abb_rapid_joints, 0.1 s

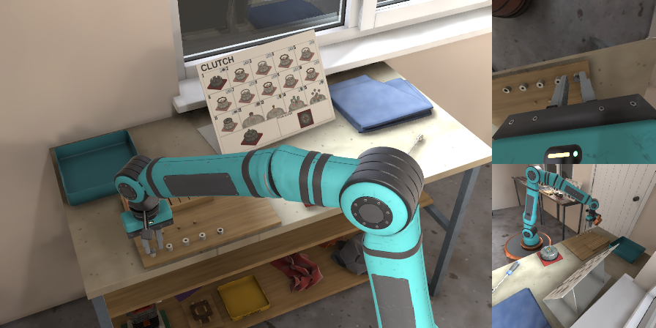R joints -21 9 103 -1 67 40, 686 237 62, 0 -1 -100, 32 95 -1, 22. Camera -161 671 1103, 57 -50 -65, -68 -74 -2
MoveAbsJ [-21.0,9.4,103.3,-0.8,67.2,39.8], vmax, fine, tool0;
g_MoveTo 21.7;

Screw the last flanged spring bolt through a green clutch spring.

MoveAbsJ [-21.1,9.6,103.4,-0.4,66.8,39.3], vmax, fine, tool0;
